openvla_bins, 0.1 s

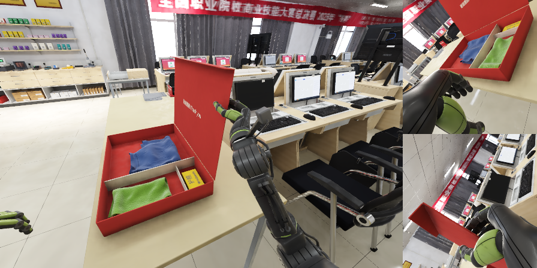R 64 -97 494, -64 -58 51, 75 -32 58, 24, tips 15 28 124, 21 66 125, 4 67 125, -13 67 121, -27 69 109. L -438 257 350, 6 71 70, -27 68 -68, 59, tips 15 -10 125, 21 -84 126, 4 -84 125, -12 -85 121, -27 -87 109. Base. Head -9 30. Camera 550, 0 -87 -50

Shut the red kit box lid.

126 128 128 129 129 126 63 128 128 128 128 128 128 128 128 128 128 128 128 128 128 128 128 128 128 128 128 128 160 128 128 128 128 128 128 128 128 128 128 128 128 128 128 128 128 128 128 128 128
